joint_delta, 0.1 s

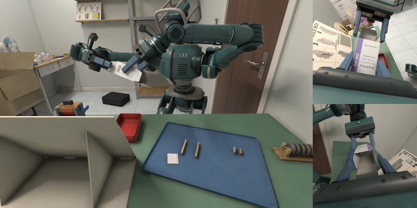R joints 100 40 -87 73 -17 61 -95, 550 -62 285, 0 97 -23, 90 11 43, 72. L joints 125 32 -106 89 -52 44 -44, 546 6 277, 37 -68 -63, -90 -10 -42, 59. Torso joints 251. Base. Camera 1014 382 424, -78 -44 -44, -48 88 -3

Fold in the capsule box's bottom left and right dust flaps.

R498496502493503508500460 L500500500500500500500494 B500500500
